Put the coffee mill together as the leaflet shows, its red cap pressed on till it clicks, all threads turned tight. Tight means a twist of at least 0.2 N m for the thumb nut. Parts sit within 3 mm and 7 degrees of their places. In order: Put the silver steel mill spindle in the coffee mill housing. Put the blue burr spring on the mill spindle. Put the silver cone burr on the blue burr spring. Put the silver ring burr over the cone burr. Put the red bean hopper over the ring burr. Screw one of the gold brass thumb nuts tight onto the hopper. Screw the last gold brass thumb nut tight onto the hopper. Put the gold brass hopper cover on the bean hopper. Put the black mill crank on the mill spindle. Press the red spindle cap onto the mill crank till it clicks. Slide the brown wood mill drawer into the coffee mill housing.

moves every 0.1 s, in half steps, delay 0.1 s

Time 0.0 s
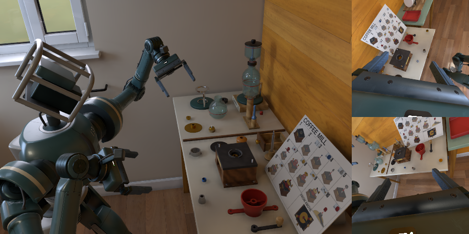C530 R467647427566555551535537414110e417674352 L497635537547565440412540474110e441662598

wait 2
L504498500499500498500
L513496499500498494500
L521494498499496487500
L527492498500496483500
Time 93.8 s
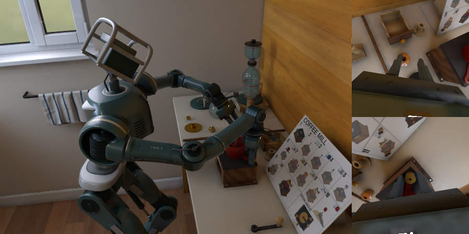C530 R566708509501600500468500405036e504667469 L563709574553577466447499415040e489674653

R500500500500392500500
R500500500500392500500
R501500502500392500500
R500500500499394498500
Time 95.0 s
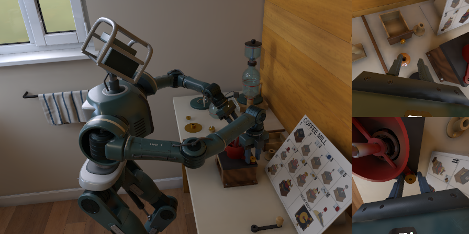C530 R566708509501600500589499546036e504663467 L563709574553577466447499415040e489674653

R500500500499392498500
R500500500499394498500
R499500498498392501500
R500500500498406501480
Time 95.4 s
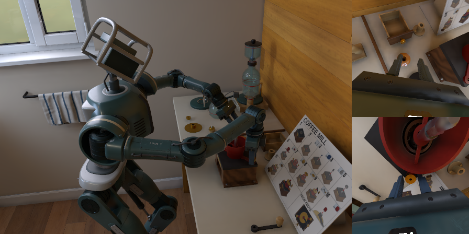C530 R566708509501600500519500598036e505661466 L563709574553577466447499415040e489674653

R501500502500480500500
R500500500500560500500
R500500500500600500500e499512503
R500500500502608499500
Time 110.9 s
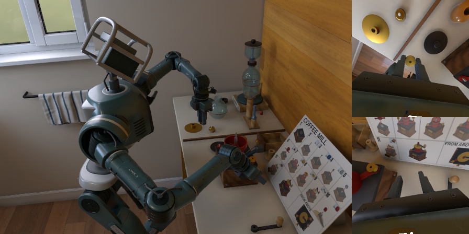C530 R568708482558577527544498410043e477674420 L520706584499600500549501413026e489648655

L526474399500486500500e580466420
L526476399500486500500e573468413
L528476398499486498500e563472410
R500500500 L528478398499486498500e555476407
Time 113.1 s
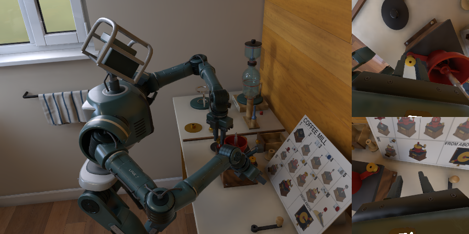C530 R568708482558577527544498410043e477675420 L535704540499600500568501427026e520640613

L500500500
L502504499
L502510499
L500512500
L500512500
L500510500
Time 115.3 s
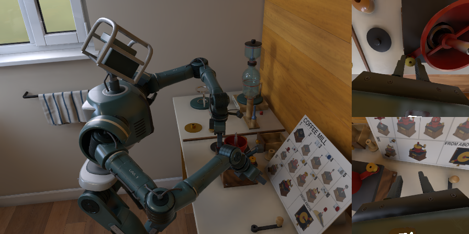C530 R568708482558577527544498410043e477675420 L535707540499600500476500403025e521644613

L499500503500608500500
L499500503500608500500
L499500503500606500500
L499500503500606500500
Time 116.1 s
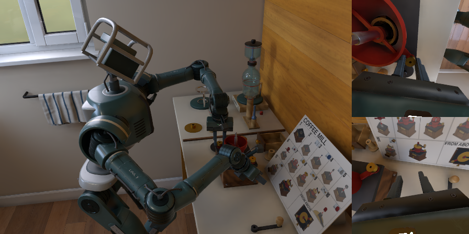C530 R568708482558576527544498410043e477675420 L535708540499600501403499524025e521647613

L500500504500606500500
L500500504500606500500
L500500504501608502500e500502500
L501500504501608502500
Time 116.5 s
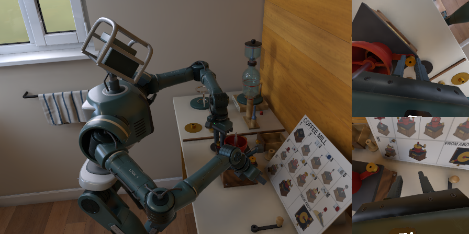C530 R568708482558577527544498410043e477674420 L535708540499600500457499590025e521648614

L501500504500606500500
L501500504500606500500
L501500502500606500500
L501500502500608500500e500502500
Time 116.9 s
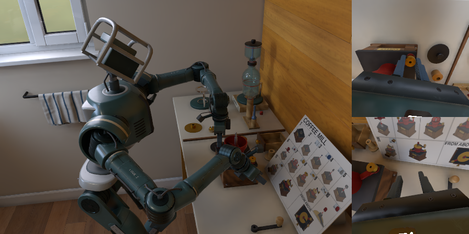C530 R568708482558576527544498410043e477674420 L535708540499600500523500597025e521649614

L501500502500608500500
L501500502500606500500
L501500502500598500500
L501500502500562500500
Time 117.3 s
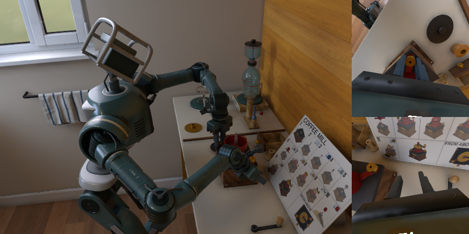C530 R568708482558577527544498410043e477675420 L535708540499600501585500552025e521650614

L501500502500524500500
hold
hold
L501500502500454500510e499492503
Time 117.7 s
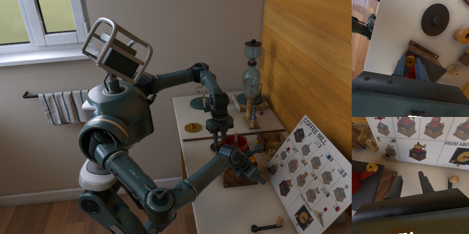C530 R568708482558576527544498410043e477675420 L535708540499600501594500535025e521651614

L501500502500410500500
L500500500500392500500
L499500498500390500500
L499500498500390500500
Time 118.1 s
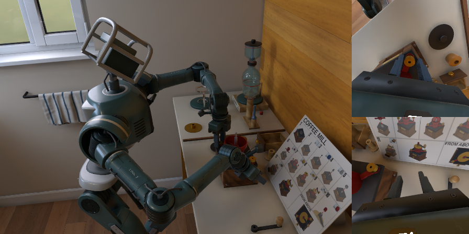C530 R568708482558577527544498410043e477674420 L535708540499600501556500583035e521650614

L500500500500390500500e499488498
L500500500500392500500
L500500500500392500500
L500500500500390500500
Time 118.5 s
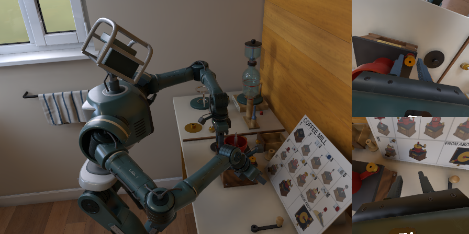C530 R568708482558577527544498410043e477675420 L535708540499600501479499598035e521648614

L500500500500390500500
L500500500502392499500
L500500500502392499500
L500500500500390500500e499488498
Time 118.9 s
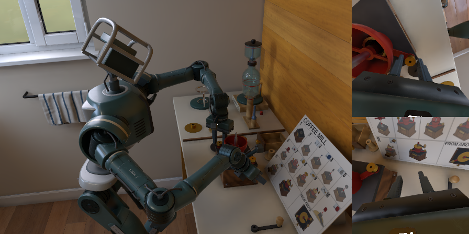C530 R568708482558576527544498410043e477675420 L535708540499600501410498544035e521648613

L500500500499390498500
L500498500499392498500
L500500500500392500500
L500500500500390500500
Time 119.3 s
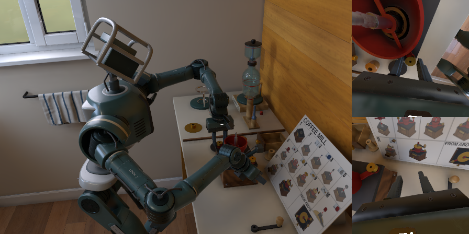C530 R568708482558576527544498410043e477674420 L535708540499600501403499475035e521646614

L500500500502390499500
L500500500500392500500e498488501
L500500500500392500500
L500500500502390499500
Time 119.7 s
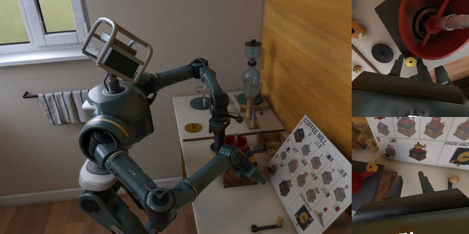C530 R568708482558577527544498410043e477675420 L535708540499600500451500413035e521645613

L500500500502390499500
L500500500499392498500
L500500500499392498500
L500500500500390500500e499486496
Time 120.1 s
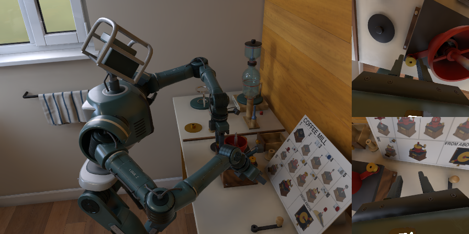C530 R568708482558577527544498410043e477675420 L535708540499600501529501404035e521644613

L500500500500390500500
L500498500500392500500
L500500500500406500480
L500500500500480500500
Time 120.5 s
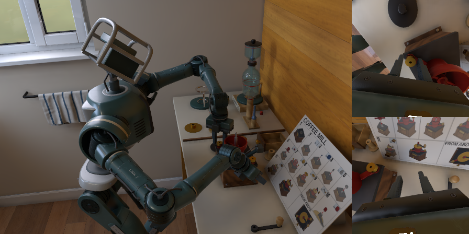C530 R568708482558577527544498410043e477675420 L535708540499600501588501453035e520641613

L500500500500562500500
L498500501501602502500
L498500501501608502500
L498500501500610500500e501504497
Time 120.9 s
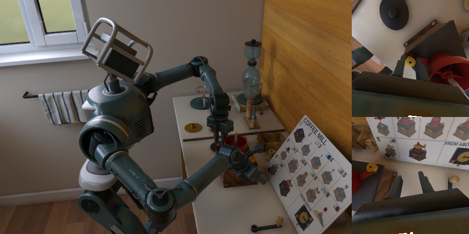C530 R568708482558577527544498410043e477675420 L535708540499600501562501422026e520642613

L498500501500610500500
L496500501501610502500
L496500501501610502500
L497500503501610502500
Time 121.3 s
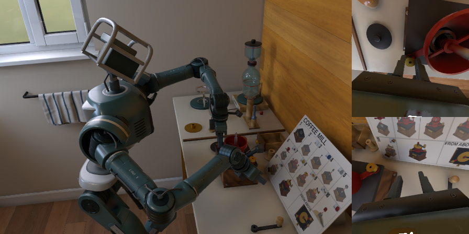C530 R568708482558577527544498410043e477675420 L535708540499600501486501401026e521644613

L497500503501610502500
L497500503501610502500e500500500
L497500503501610502500
L498500505501610502500
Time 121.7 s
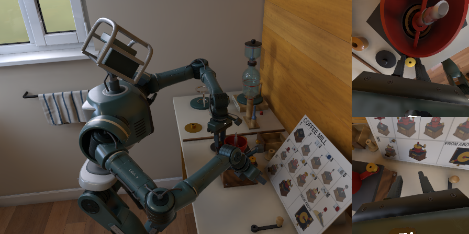C530 R568708482558577527544498410043e477675420 L535708540499600500419500442026e521645613

L498500505501610502500
L498500505501608502500
L500500504501608502500
L500500504500610500500
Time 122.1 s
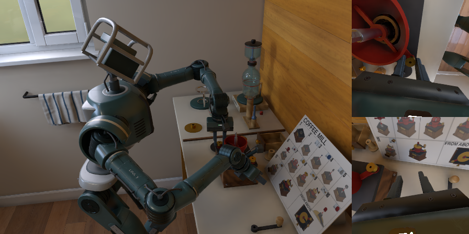C530 R568708482558577527544498410043e477675420 L535708540499600500402499518026e521647613

L500500504500610500500e499500503
L500500504502610499500
L501500504502610499500
L501500504501610502500
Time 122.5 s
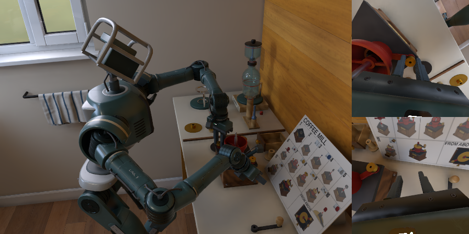C530 R568708482558577527544498410043e477675420 L535708540499600500454499589026e521648614

L501500504501608502500
L501502504500608500500
L501502504500608500500e500500500
L501502504500610500500
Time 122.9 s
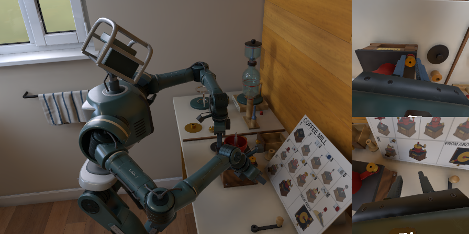C530 R568708482558576527544498410043e477675420 L535708540499600500522500598026e521650614

L501502502500610500500
L501502502500608500500
L501502502500602500500
L501500502500566500500
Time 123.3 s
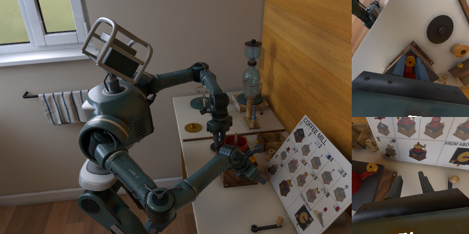C530 R568708482558577527544498410043e477674420 L535708540499600501589501545026e521651614

hold
hold
hold
L500500500500454500510
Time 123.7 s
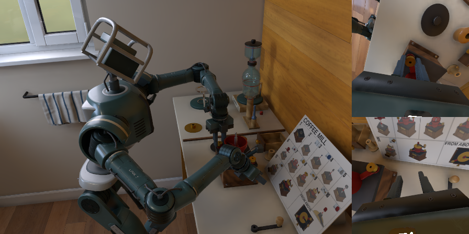C530 R568708482558577527544498410043e477674420 L535708540499600501594501535026e521651614

L500500500500410500509e500492496
L500500500500392500500
L500500500500392500500
L500500500500390500500
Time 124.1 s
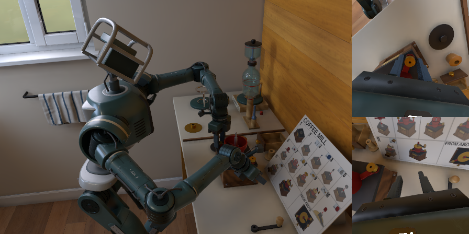C530 R568708482558577527544498410043e477675420 L535708540499600501556500583035e521650614

L500500500500390500500
L500500500500392500500e499488498
L500500500502392499500
L500500500502390499500
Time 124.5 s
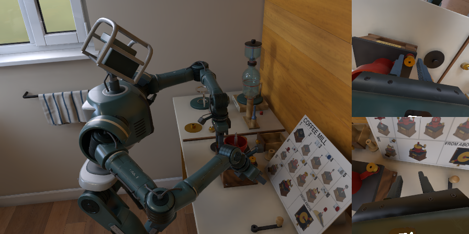C530 R568708482558577527544498410043e477675420 L535708540499600501480499598035e521649614

L500500500500390500500
L502500499499390498500
L500498500499392498500
L500500500500392500500
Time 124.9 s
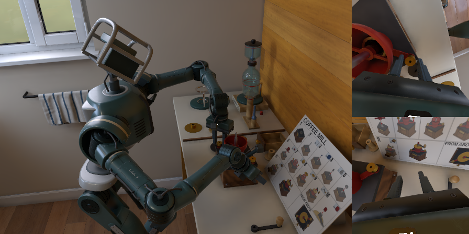C530 R568708482558576527544498410043e477675420 L535708540499600501410499544035e521648614

L500500500500390500500e499488498
L500500500500390500500
L499500498500392500500
L500500500502392499500
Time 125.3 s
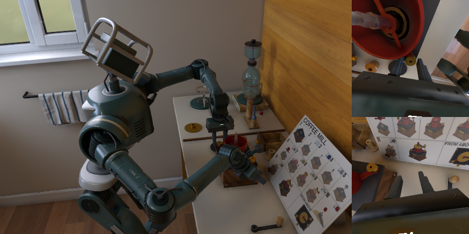C530 R568708482558576527544498410043e477675420 L535708540499600500403499475035e521646614

L500500500502390499500
L500500500500390500500
L500500500499392498500e498490501
L500500500502392499500
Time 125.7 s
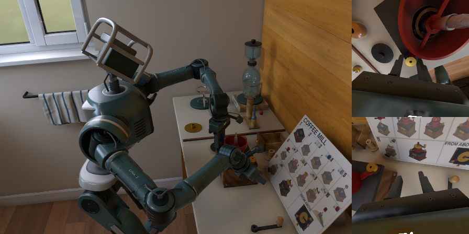C530 R568708482558577527544498410043e477675420 L535708540499600500451500413035e521646613

L500500500500390500500
L500500500500390500500
L500500500500392500500
L500500500502392499500e500486494
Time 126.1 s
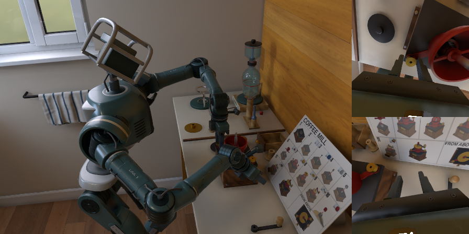C530 R568708482558577527544498410043e477675420 L535708540499600501528501404035e521644613

L500500500502390499500
L500500500500390500500
L500500500500406500481
L500500500500480500500
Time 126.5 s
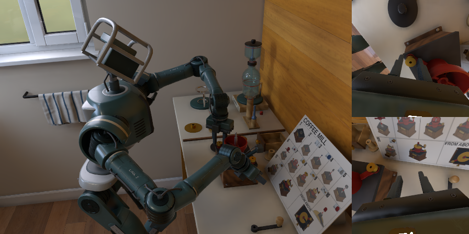C530 R568708482558576527544498410043e477675420 L535708540499600501588501453035e520642613

L500500500500560500500
L498500501500602500500
L498500501500610500500e501506502
L498500501500610500500
